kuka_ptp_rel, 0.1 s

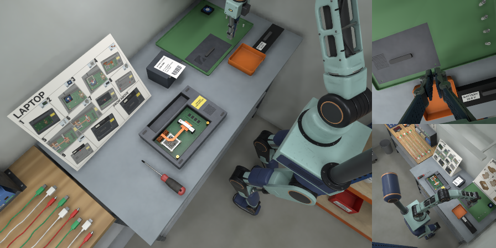R joints 24 39 -2 85 2 56 -23, 536 -237 85, -1 0 -100, -5 -100 0, 7. Torso joints 355. Base. Camera 179 574 884, 27 -36 -89, -79 -61 0

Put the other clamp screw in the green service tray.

PTP_REL {A1 1.81, A2 2.11, A3 -0.09, A4 -4.00, A5 0.11, A6 1.89, A7 -1.83}
GRIP(0.4)
